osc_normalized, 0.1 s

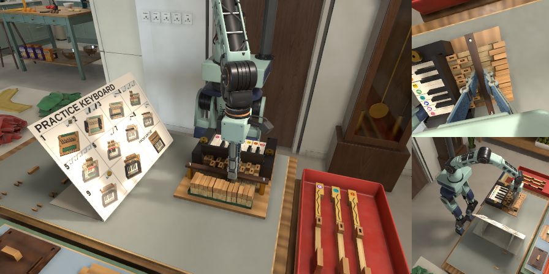R 562 176 92, 1 1 -100, 100 4 1, 19. Base. Camera 1144 308 579, -79 -30 -54, -35 94 0

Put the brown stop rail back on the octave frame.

[0.000, 0.000, 0.000, 0.000, 0.000, 0.000, 0.52, 0.000, 0.000, 0.000]
